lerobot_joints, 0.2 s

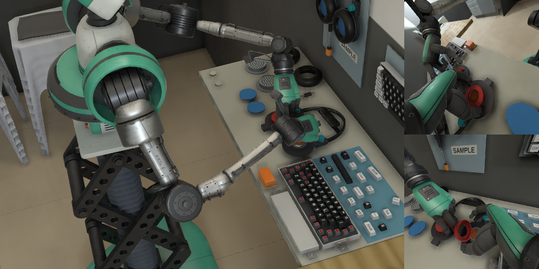R joints 10 32 -11 105 60 -59 21, 485 -144 64, -9 63 -78, 99 11 -3, 66, tips 15 6 124, 24 87 125, 6 88 125, -10 41 66, -21 39 59. L joints 61 14 -67 65 90 -71 -67, 484 -42 30, 0 0 -100, 27 96 0, 50, tips 15 -12 124, 24 -78 125, 6 -77 125, -10 -42 56, -22 -42 51. Torso joints 327. Base. Camera -58 -1369 1249, 16 73 -66, 95 -29 -9
{"right_j1.pos": 10.2, "right_j2.pos": 32.5, "right_j3.pos": -11.5, "right_j4.pos": 104.8, "right_j5.pos": 60.1, "right_j6.pos": -59.4, "right_j7.pos": 21.5, "right_grip.pos": 69, "right_thumb_x.pos": 15.1, "right_thumb_y.pos": 6.5, "right_thumb_z.pos": 124.2, "right_index_x.pos": 23.7, "right_index_y.pos": 87.2, "right_index_z.pos": 125.4, "right_middle_x.pos": 6.0, "right_middle_y.pos": 87.5, "right_middle_z.pos": 125.2, "right_ring_x.pos": -9.6, "right_ring_y.pos": 40.6, "right_ring_z.pos": 66.1, "right_little_x.pos": -21.3, "right_little_y.pos": 39.2, "right_little_z.pos": 59.3, "left_j1.pos": 60.6, "left_j2.pos": 14.3, "left_j3.pos": -67.4, "left_j4.pos": 64.6, "left_j5.pos": 89.9, "left_j6.pos": -71.2, "left_j7.pos": -67.5, "left_grip.pos": 53, "left_thumb_x.pos": 14.5, "left_thumb_y.pos": -12.0, "left_thumb_z.pos": 124.4, "left_index_x.pos": 24.1, "left_index_y.pos": -77.7, "left_index_z.pos": 124.9, "left_middle_x.pos": 6.1, "left_middle_y.pos": -77.2, "left_middle_z.pos": 124.9, "left_ring_x.pos": -9.9, "left_ring_y.pos": -42.1, "left_ring_z.pos": 56.2, "left_little_x.pos": -21.8, "left_little_y.pos": -42.0, "left_little_z.pos": 51.0, "t1.pos": 326.9, "forward.pos": 0.0, "left.pos": 0.0, "turn_left.pos": 0.0}

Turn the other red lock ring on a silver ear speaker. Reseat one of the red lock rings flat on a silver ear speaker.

{"right_j1.pos": 10.6, "right_j2.pos": 31.7, "right_j3.pos": -10.0, "right_j4.pos": 100.7, "right_j5.pos": 70.0, "right_j6.pos": -58.5, "right_j7.pos": 12.9, "right_grip.pos": 69, "right_thumb_x.pos": 15.1, "right_thumb_y.pos": 6.2, "right_thumb_z.pos": 124.2, "right_index_x.pos": 23.7, "right_index_y.pos": 87.8, "right_index_z.pos": 125.3, "right_middle_x.pos": 6.0, "right_middle_y.pos": 87.7, "right_middle_z.pos": 125.3, "right_ring_x.pos": -9.7, "right_ring_y.pos": 40.6, "right_ring_z.pos": 66.2, "right_little_x.pos": -21.1, "right_little_y.pos": 39.2, "right_little_z.pos": 59.3, "left_j1.pos": 60.7, "left_j2.pos": 14.2, "left_j3.pos": -67.5, "left_j4.pos": 64.5, "left_j5.pos": 89.9, "left_j6.pos": -71.2, "left_j7.pos": -67.4, "left_grip.pos": 37, "left_thumb_x.pos": 17.5, "left_thumb_y.pos": -37.1, "left_thumb_z.pos": 120.4, "left_index_x.pos": 22.8, "left_index_y.pos": -67.7, "left_index_z.pos": 123.4, "left_middle_x.pos": 6.1, "left_middle_y.pos": -69.3, "left_middle_z.pos": 122.9, "left_ring_x.pos": -9.9, "left_ring_y.pos": -43.1, "left_ring_z.pos": 55.2, "left_little_x.pos": -21.4, "left_little_y.pos": -42.0, "left_little_z.pos": 50.9, "t1.pos": 326.9, "forward.pos": 0.2, "left.pos": -0.1, "turn_left.pos": 0.0}
